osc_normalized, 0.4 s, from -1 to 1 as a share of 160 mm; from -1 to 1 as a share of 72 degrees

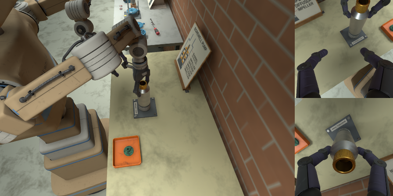R 454 -93 842, 1 -1 -100, 71 71 0, 54, tips 0 -35 145, 0 35 146. L 389 44 878, 48 -43 -76, -67 -75 1, 76, tips 0 47 145, 0 -46 146. Base. Camera 330 -599 1443, 17 59 -79, 95 -31 -3

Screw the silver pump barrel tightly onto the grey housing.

[0.001, 0.002, 0.000, 0.000, 0.000, 0.000, 0.09, 0.000, -0.250, 0.085, 0.000, 0.346, 0.156, 0.000, 0.000, 0.000, 0.000, 0.000, 0.000, -0.21, 0.000, 0.000, 0.000, 0.000, 0.000, 0.000, 0.000, 0.000, 0.000]
